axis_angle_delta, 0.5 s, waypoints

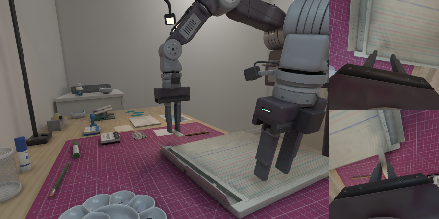R 520 -209 60, 0 1 -100, 100 3 0, 18. L 446 126 55, 1 -21 -98, -100 -6 0, 48. Camera 746 385 245, -31 -93 -18, -94 32 -5

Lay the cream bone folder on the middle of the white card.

right position: -0.8 -12.1 -0.4; rotation: -0.21 0.03 -0.98 3.5; gripper: 0.9
left position: 0.0 0.0 0.0
